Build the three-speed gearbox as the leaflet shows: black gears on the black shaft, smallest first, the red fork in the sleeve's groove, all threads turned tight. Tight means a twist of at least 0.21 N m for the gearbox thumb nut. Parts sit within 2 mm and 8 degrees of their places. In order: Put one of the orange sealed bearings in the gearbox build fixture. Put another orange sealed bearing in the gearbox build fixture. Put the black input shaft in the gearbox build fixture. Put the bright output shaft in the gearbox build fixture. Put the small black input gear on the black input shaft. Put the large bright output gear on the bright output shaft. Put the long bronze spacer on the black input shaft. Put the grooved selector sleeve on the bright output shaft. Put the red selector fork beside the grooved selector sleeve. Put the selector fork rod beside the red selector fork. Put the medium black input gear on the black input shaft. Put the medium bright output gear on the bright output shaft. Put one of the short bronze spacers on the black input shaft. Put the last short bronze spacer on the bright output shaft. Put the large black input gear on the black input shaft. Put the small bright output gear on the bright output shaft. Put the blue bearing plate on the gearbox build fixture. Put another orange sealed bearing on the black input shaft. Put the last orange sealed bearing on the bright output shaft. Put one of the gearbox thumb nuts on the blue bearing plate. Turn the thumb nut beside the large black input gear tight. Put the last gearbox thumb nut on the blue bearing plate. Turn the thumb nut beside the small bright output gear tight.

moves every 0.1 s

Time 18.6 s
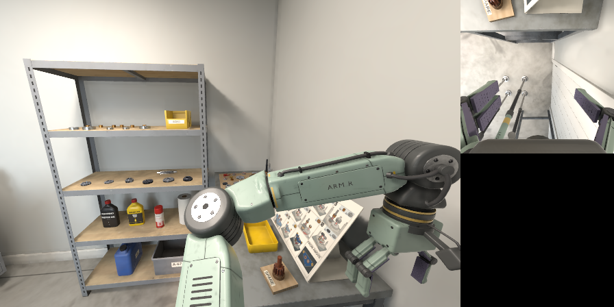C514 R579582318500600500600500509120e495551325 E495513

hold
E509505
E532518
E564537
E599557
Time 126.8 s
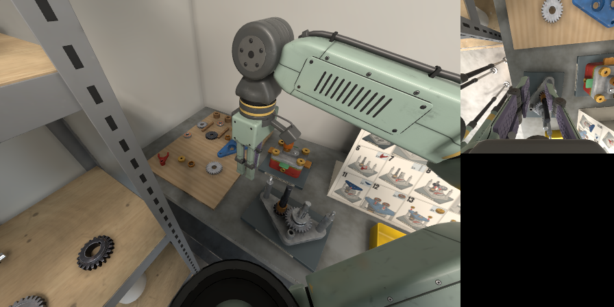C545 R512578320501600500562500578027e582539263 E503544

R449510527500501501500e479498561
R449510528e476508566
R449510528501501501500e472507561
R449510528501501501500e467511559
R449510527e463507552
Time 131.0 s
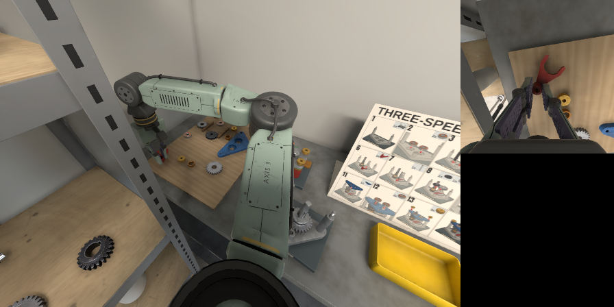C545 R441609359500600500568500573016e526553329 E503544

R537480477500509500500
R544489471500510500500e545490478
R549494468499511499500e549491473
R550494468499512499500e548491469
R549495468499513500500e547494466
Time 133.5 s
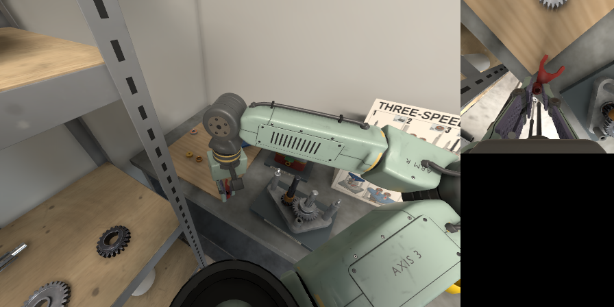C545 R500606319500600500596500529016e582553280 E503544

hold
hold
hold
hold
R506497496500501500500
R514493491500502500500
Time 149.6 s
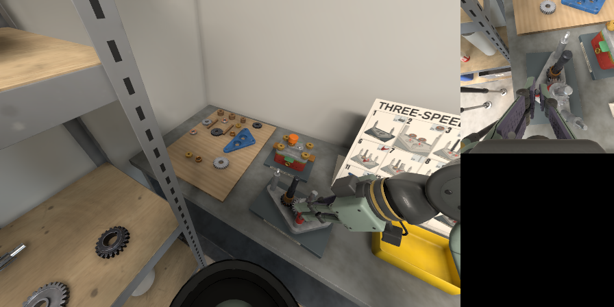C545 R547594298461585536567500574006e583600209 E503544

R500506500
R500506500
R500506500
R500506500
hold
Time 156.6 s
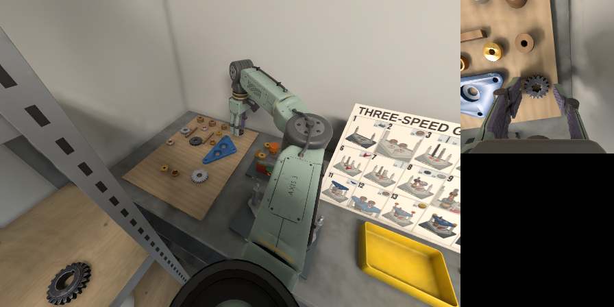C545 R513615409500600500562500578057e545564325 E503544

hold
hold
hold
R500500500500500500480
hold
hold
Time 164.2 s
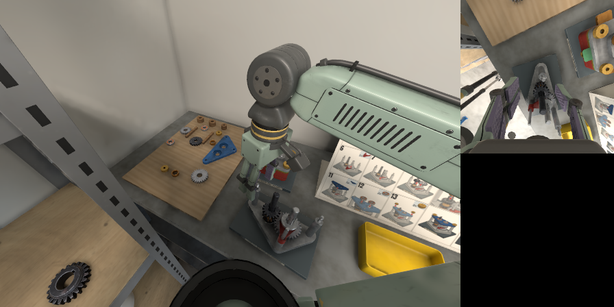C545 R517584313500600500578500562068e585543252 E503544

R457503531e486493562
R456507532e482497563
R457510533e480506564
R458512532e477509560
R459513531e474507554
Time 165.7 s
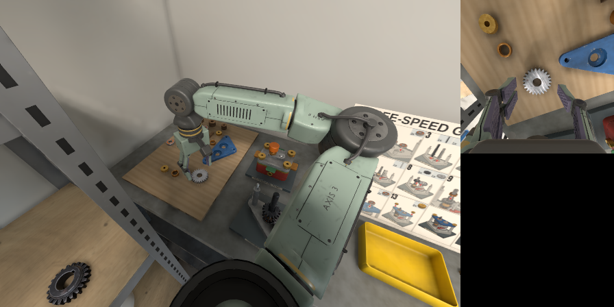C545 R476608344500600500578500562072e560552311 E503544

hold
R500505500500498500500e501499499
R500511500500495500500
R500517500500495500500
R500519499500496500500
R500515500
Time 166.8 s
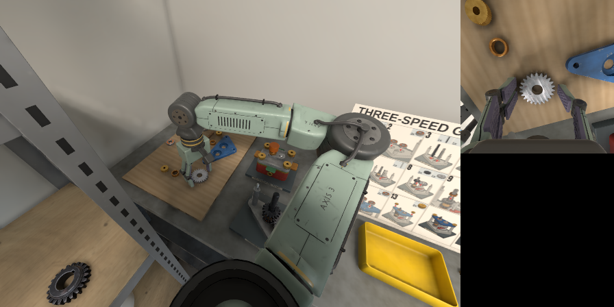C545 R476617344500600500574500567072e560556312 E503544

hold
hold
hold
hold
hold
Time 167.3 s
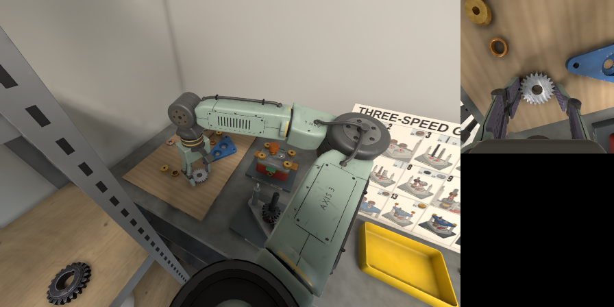C545 R476617344500600500574500567061e560556312 E503544

hold
hold
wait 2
R500492500500499500500
R501481500500498500500
R503464498500494500500e501485493
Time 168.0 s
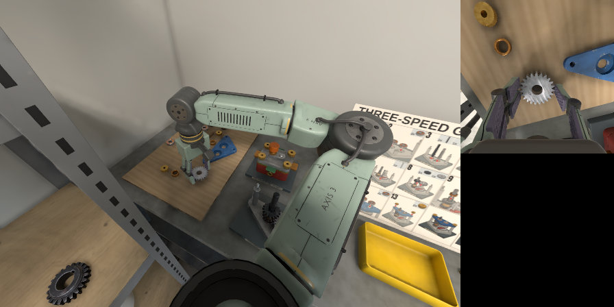C545 R476612344500600500572500569061e560555312 E503544

R507453495500490500500e503481489
R515448489500487500500e509483484
R523451483500486500500e515488479
R532459477500484500500e522495474
R537467473499483499500e526502472
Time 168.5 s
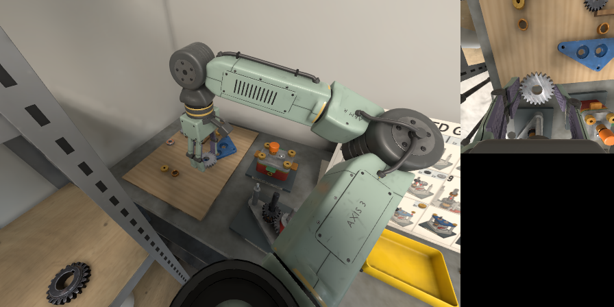C545 R487587336499600501553499585061e566548302 E503544

R541473470499483499500e528505468
R543476469499482499500e528498458
R544478468499482500500e528492447
R543479468499482499500e524492446
R544481468500482499500e521494442
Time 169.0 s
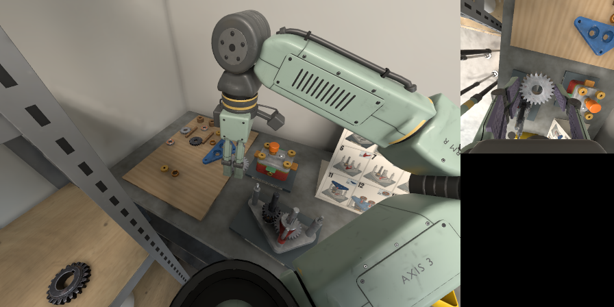C545 R509575320500600501523499597061e580547279 E503544

R546483467500481499500e518493433
R546488466499482500500e514495429
R546494466499483500500e509499428
R545503467499485500500e504504428
R543512469499486499500e500508430
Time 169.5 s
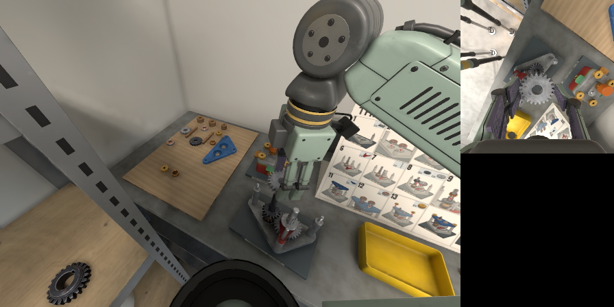C545 R532572302499600501493499600061e587547243 E503544

R532523477499488499500e497509443
R520530486500490499500e494506456
R509527494500493500500e494502472
R504519497500496500500e496500483
R501508499e498499494
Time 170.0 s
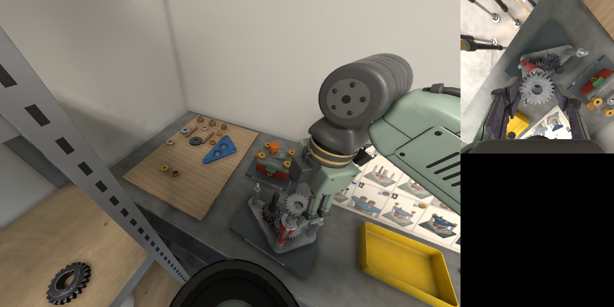C545 R540584297500600500479500598061e584549223 E503544

Re499499498
hold
hold
R500503501
R499507501
R499511501
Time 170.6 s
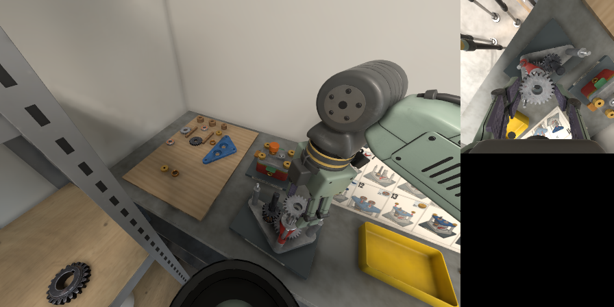C545 R540586297500600500479500598061e585550222 E503544

R500514500
R500516500e502507498
R500518500e502507497
R500519500e501506498
R500518500
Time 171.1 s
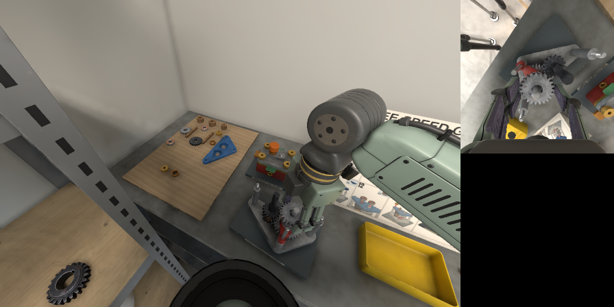C545 R540595297500600500479500598061e586554222 E503544

R500515500
R500512500
R500510500
R500508500
hold
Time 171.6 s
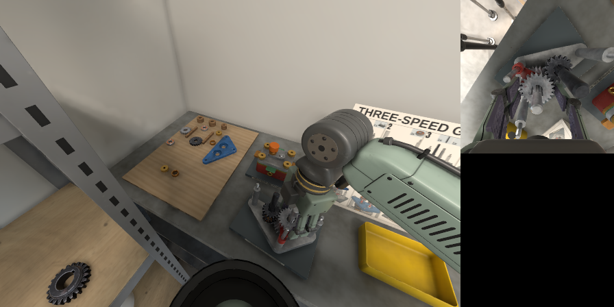C545 R540601297500600500480500598061e587557221 E503544

hold
hold
R500501500500500500510
R500501500500500500507
hold
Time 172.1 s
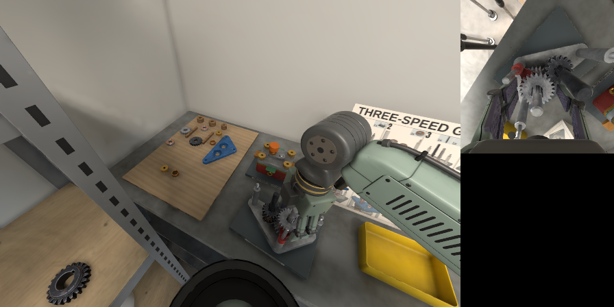C545 R540602297500600500480500598068e587558221 E503544

hold
R500495500
R500487500
R500473500e495484501
R500458500500502500500e493477501
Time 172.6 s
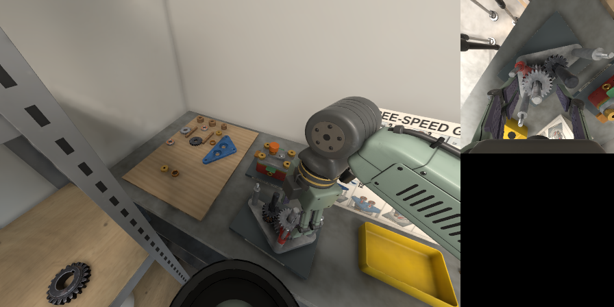C545 R540594297500600500480500598068e586555222 E503544

R496447502500504500468e491470506
R490444506500506500500
R479456513499506500500e497475534
R465471521499506500500e504486557
R455489526499506500500e506495572
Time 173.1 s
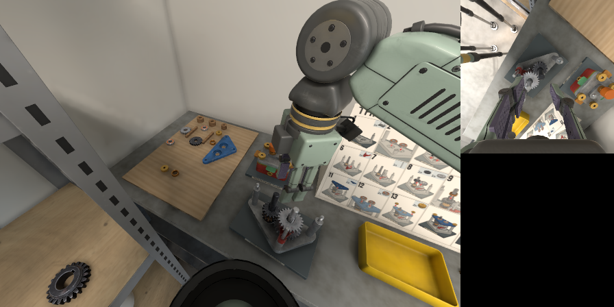C545 R529572303500600500490500599041e584542235 E503544

R451504529500507500500e501498575
R450513529500507500500e496500571
R450516529500507501500e487495565
R450516529501507501500e481489555
R451515528501507501500e478496559
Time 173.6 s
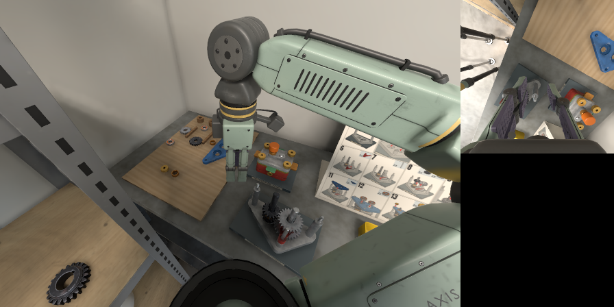C545 R503578318501600500502500600036e579538270 E503544

R451515528501507501500e475507565
R450517529501507501500e470507562
R449517530501507500500e466509559
R450516529501507500500e463508553
R450516529500507501500e461515552
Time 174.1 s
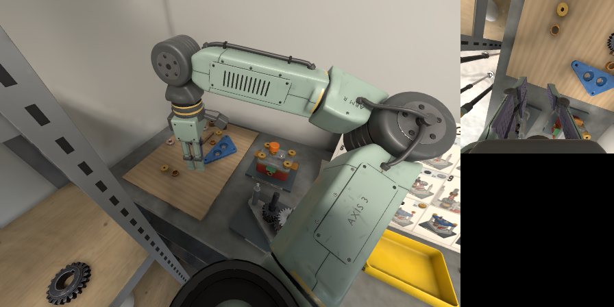C545 R478586333501600500514500599036e563541301 E503544

R451516529501507501500e459511544
R451520528501507501500e458507537
R453526527501506500500e458505531
R463531522501505501500e468509524
R474537516501504501500e479513518
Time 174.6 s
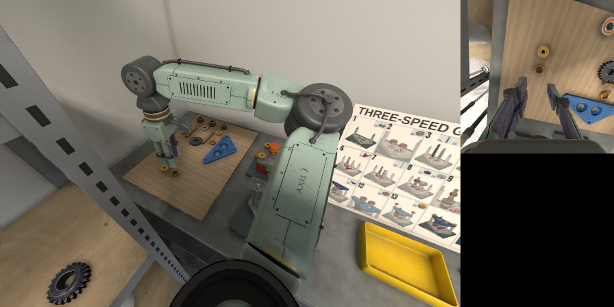C545 R456599346501600499525500597036e543546320 E503544

R487534508501503501500e491513510
R495526504
R499515501501501501500
R500507500500501500500
R500502500
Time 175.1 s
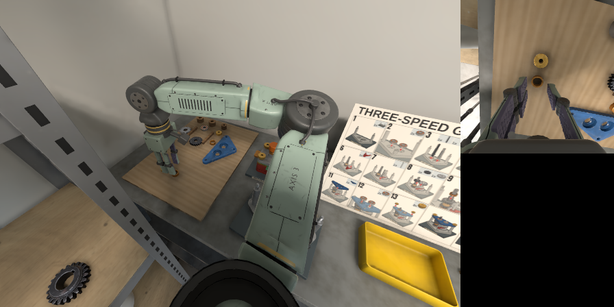C545 R453608348500600500528500596036e540550323 E503544

hold
hold
R501505500
R501511500
R501517501
R500518501
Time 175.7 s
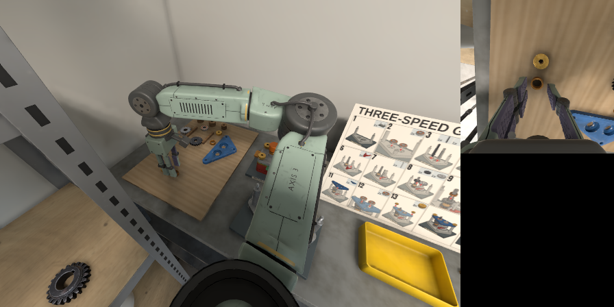C545 R454612348500600500528500596036e541552324 E503544

R500515500
R500508499
R500503500
R500501500
R500500500500500500480
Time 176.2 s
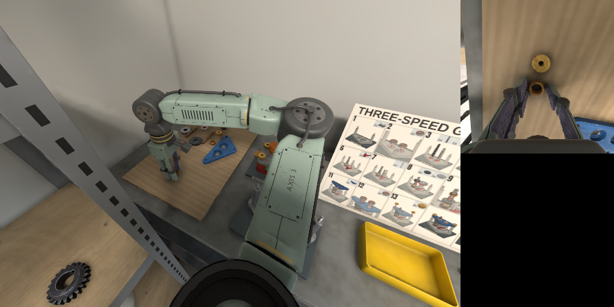C545 R454616348500600500528500596036e541554324 E503544

R500500500e500497499
Re500496499
hold
hold
hold
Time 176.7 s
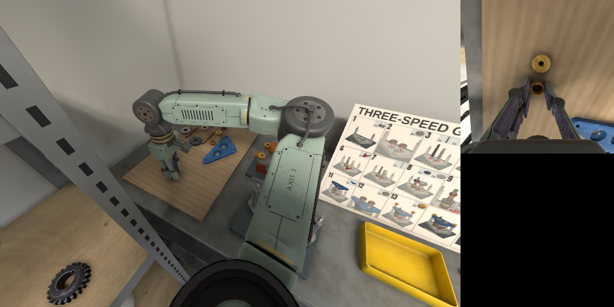C545 R454616348500600500528500596024e541554324 E503544

hold
hold
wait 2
R500492500
R501482499500501500500
R507467496500502500500
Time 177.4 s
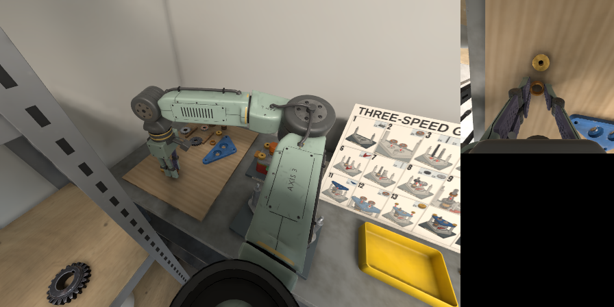C545 R454613348500600500528500596024e541552324 E503544

R514458492500503500500e512479485
R526459486500504500500e523479478
R537466479500505500500e533484472
R544475475499506500500e539491468
R547480473499506500500e541496465
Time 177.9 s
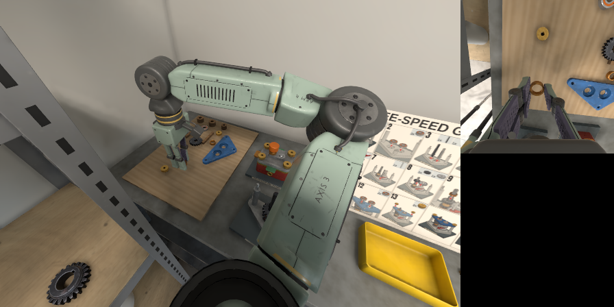C545 R468594339499600501535499594024e554544312 E503544

R548482473499506499500e540498462
R548483473499506499500e538500460
R548484473499506499500e536503458
R549483472499507500500e535506455
R548483472499507500500e532508454
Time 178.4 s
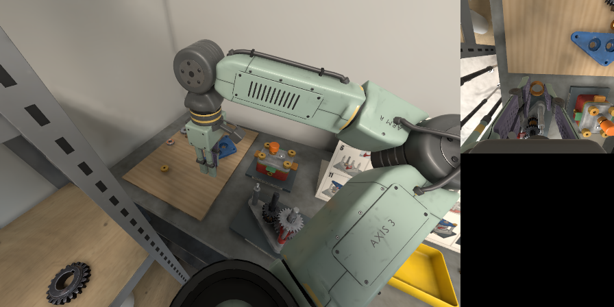C545 R493585325499600501545499589024e574545290 E503544

R548483473499506499500e529509453
R547483473499506499500e524509452
R547483474499506499500e520500441
R548483473499506500500e515498437
R545486474499505500500e509496436
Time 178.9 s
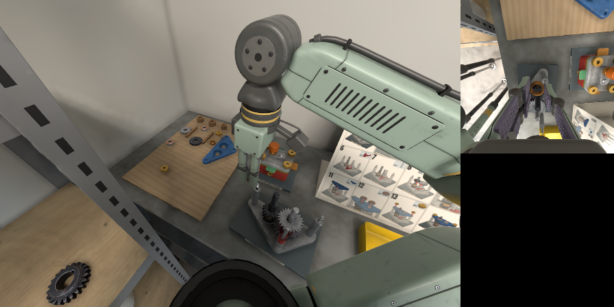C545 R517576311500600501555499584024e586547261 E503544

R537497479499503500500e505499444
R529508484499503499500e501498451
R515514491e500500471
R506513497e501503487
R501508500500500500500
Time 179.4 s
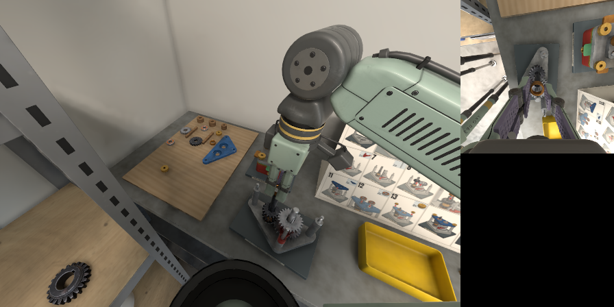C545 R529579304500600500558500581024e587547241 E503544

hold
hold
hold
R500504500
R500509500
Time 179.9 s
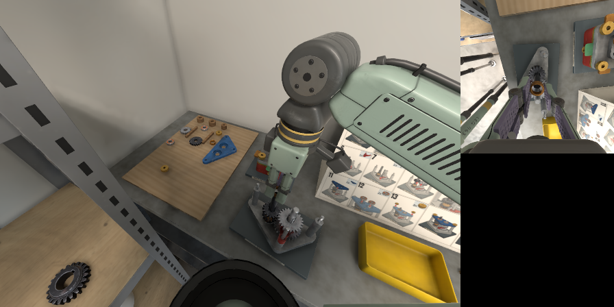C545 R529581304500600500558500581024e587548241 E503544

R500516500
R500522500
R500526500e504511497
R500526500e504511496
R500522500e503510497
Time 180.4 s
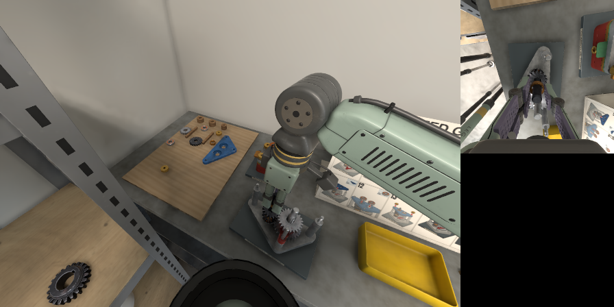C545 R529593304500600500558500581024e589553240 E503544

R500519500
R500515500
R500512500
R500507500
hold
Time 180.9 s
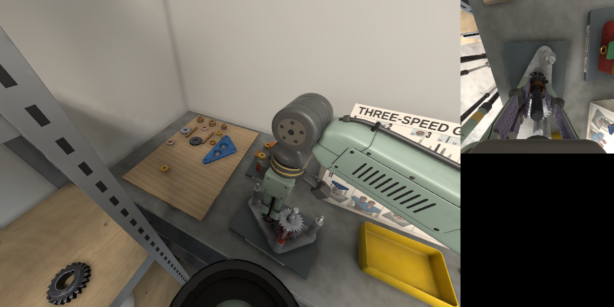C545 R529599304500600500559500581024e590557240 E503544

hold
R500500500500500500510
R500500500500500500508
hold
hold
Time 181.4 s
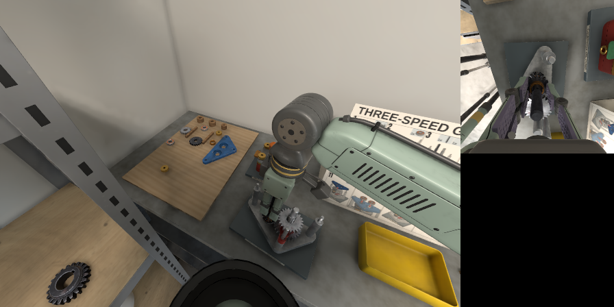C545 R529599304500600500559500581032e590557240 E503544

R500496500
R500488500
R499475501
R498460502e494478503
R493452507e490469510
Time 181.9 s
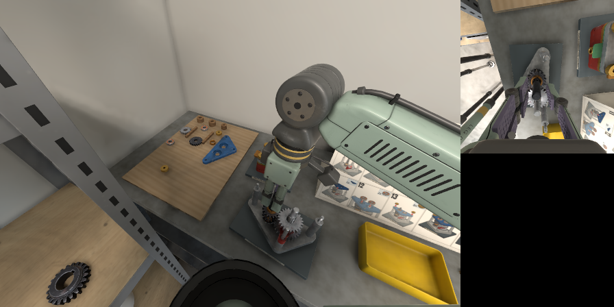C545 R529586304500600500559500581032e589552241 E503544

R485452514e487464521
R475461524500500500504e487471542
R467477532e487481556
R462491538
R461499541
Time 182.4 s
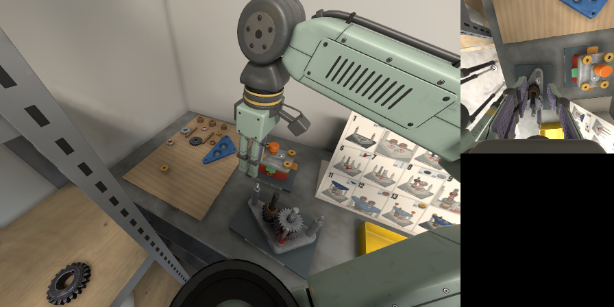C545 R514572319500600500559500581036e582539262 E503544

R463504544e479495559
R467508547e479502558
R471513550e477502551
R476515551e477503543
R480517551e479517547
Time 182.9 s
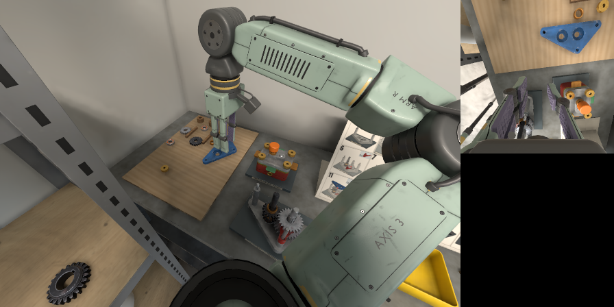C545 R499577344500600499559500581036e570537289 E503544

R482519552e479521545
R483520551e477516539
R483519552e474511534
R483520553e471511533
R484520553e470512531
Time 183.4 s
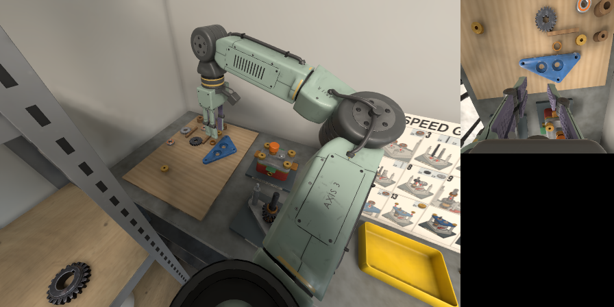C545 R490587371500600499559501581036e557545310 E503544

R485523551e470514529
R486529546e472516526
R489535537e479520521
R493538525e489520514
R496534513e497515507
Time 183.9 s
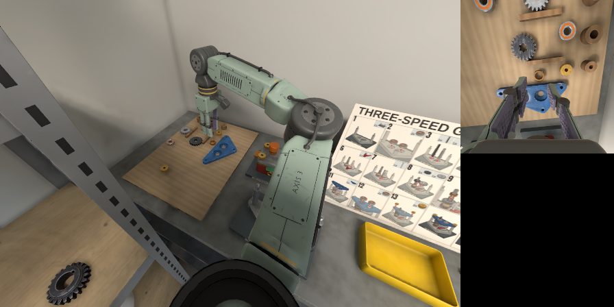C545 R484603389500600499559500581036e544554322 E503544

R499525505
R500514501
hold
hold
hold
R500505501
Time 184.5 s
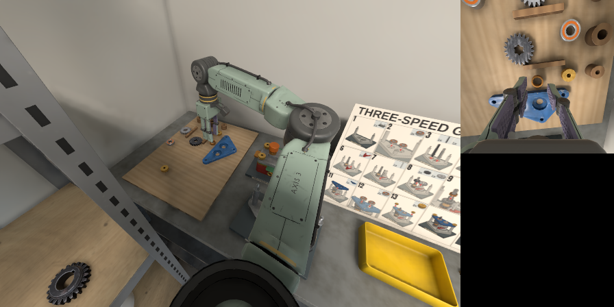C545 R484608390500600500559500581036e545557323 E503544

R500512501
R500518500
R500518500
R500514500
R500509500
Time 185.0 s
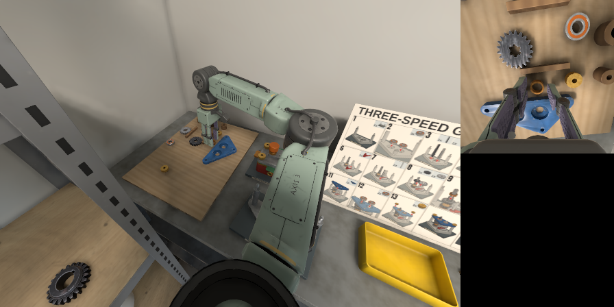C545 R484615390500600500559500581036e545561324 E503544

hold
hold
hold
R500500500500500500480
hold
hold
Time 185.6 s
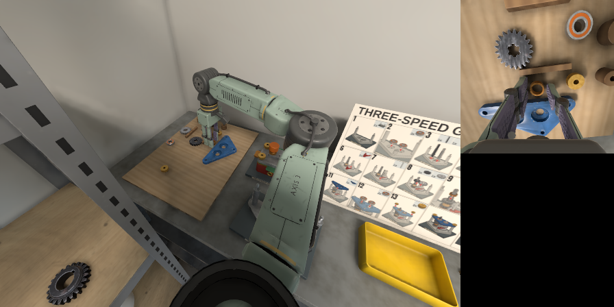C545 R484616390500600500559500581031e546561324 E503544

hold
hold
hold
hold
hold
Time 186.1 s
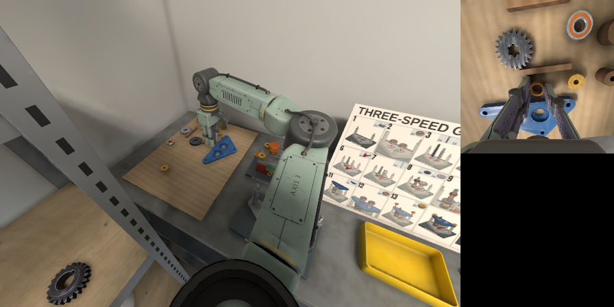C545 R484616390500600500559500581024e546561324 E503544

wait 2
R500492500
R501481500e498489498
R502465498e497480496
R504455493e500477493
R509452484e507476488
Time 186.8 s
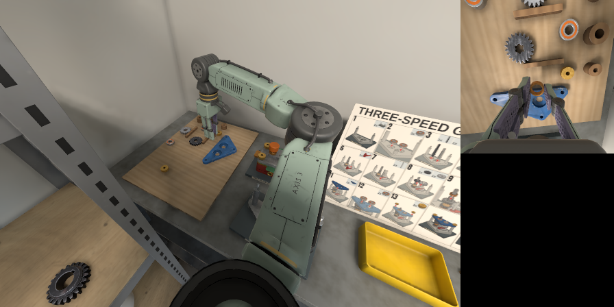C545 R485604389500600501559500581024e545555322 E503544

R516455474e517477481
R522467464e527482475
R526477457e534488470
R528487454e537492466
R530491452e536494463
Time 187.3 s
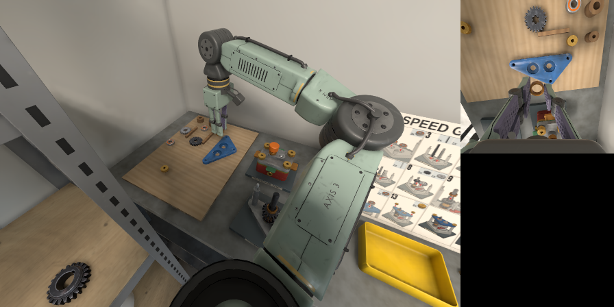C545 R496588370500600502559499581024e559546308 E503544

R530493451
R530493451
R530493451e530501459
R530493451e528501456
R529493452e525503456
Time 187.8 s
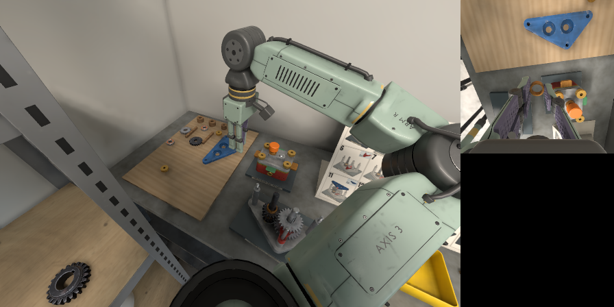C545 R511584345500600501559499581024e576546286 E503544

R530493451e524507453
R530493450e522510452
R530493451e517502444
R530492451e512496438
R529492451e509500438
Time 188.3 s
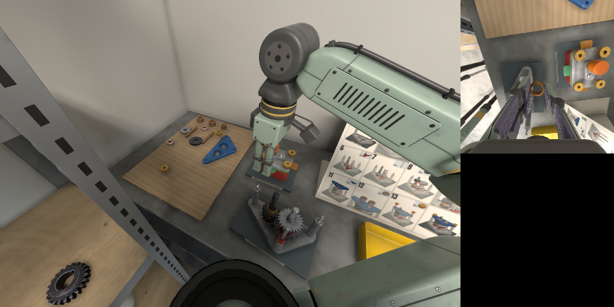C545 R526580320500600501559499581024e586547258 E503544

R529493451e504501434
R528496454e497499431
R523504462e493500439
R517514471e492502451
R510517484e493500468
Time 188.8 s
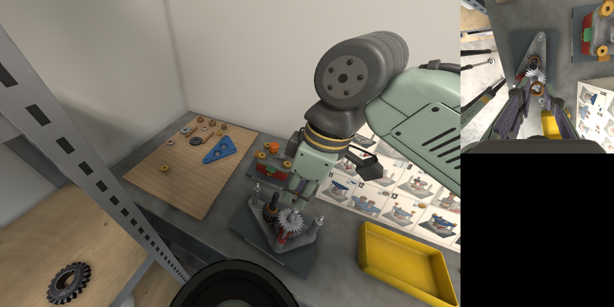C545 R538580299500600501559499581024e585549227 E503544

R504514494e495498483
R501508499e497498493
hold
hold
R500500500
